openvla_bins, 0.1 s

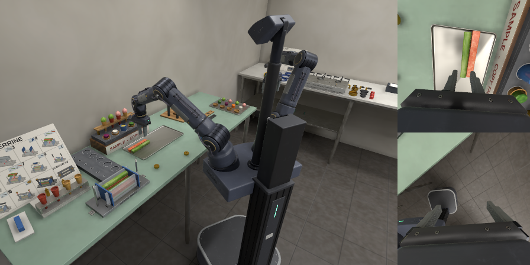R 484 -284 1653, -3 86 50, 90 -20 40, 110. L -350 6 1533, -2 86 50, -84 -29 46, 30. Base. Camera 888, 3 -86 -50

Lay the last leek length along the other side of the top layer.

128 128 128 128 128 128 255 128 128 129 128 128 128 70 128 128 128
